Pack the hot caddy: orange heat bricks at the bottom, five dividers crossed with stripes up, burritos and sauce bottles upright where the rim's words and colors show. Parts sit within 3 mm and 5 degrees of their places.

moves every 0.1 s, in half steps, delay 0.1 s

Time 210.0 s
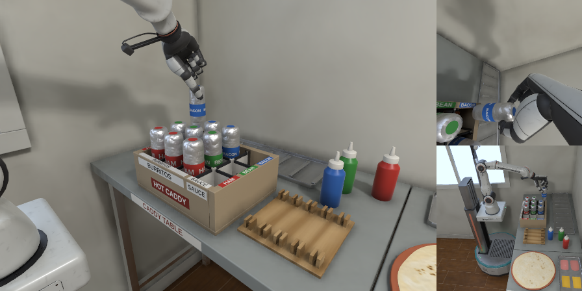C521 R481533446549587510484498599027t522534676i522599678m509564589r486560580l469559572e391457333

R496506473497506500500
hold
hold
hold
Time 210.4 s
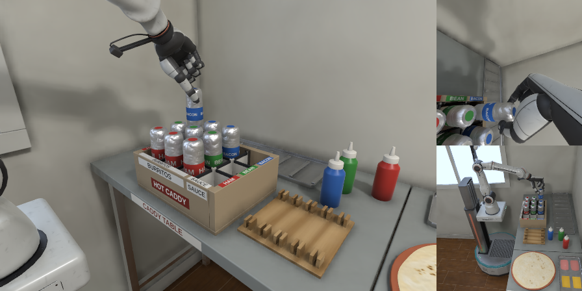C521 R480534439550586507489499599027t522534676i522599678m509564589r486560580l469559572e387458328

R500518500
R501544501
R503570500
R501582499t499513498r499501499
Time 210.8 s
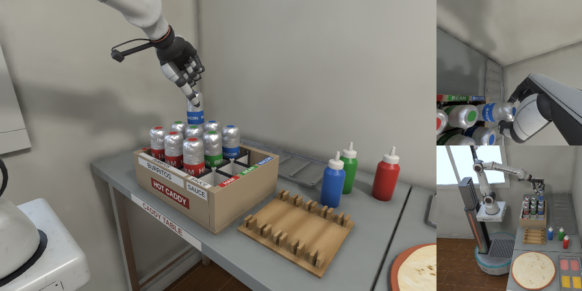C521 R480539439550586506489500599027t522534676i522599678m509564589r486560580l469559572e388457329

R500578497
R499562499t499510498i501490498r500501499
R499534499t500503499i500497499r501500500
Rt501499500i500501500
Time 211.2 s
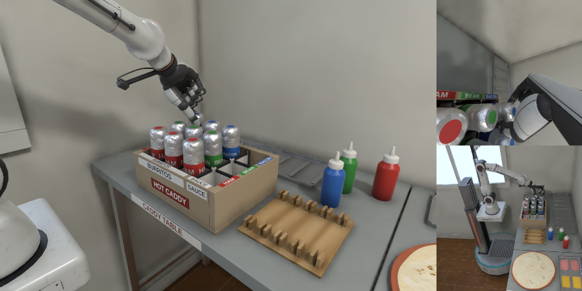C521 R481555440550586506489500599027t521534677i521599678m509564589r485561580l469559572e392457333

R500498497t501499500i500501500
Rt500499500i500502500
Rt500498500i500502500
R499498499t500495500i500505500m500499503r499499502l500499502
